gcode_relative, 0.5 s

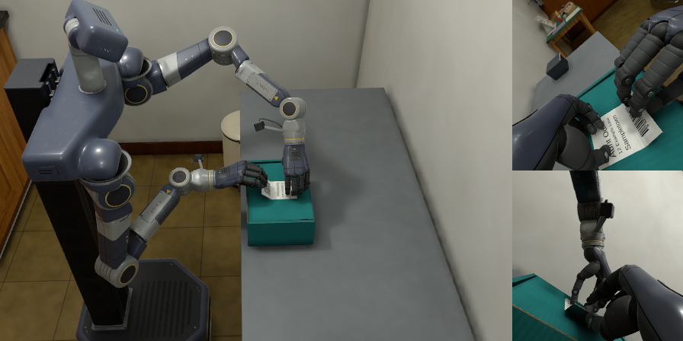R 457 -1 938, 83 0 -56, 56 0 83, 15, tips 15 32 124, 21 62 126, 4 62 125, -13 62 122, -28 65 109. L 543 -6 918, 0 0 -100, -2 100 0, 25, tips 16 -27 124, 21 -68 125, 4 -67 124, -12 -69 121, -27 -72 109. Base. Camera 415 -1113 2044, 2 72 -69, 100 -3 0

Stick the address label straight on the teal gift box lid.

T2 G91 G1 X-0.1 Y-0.2 Z-4.5 A0.0 B0.0 C0.0 S23.6
T2 M100 (thumb) 0.0 -1.3 0.0
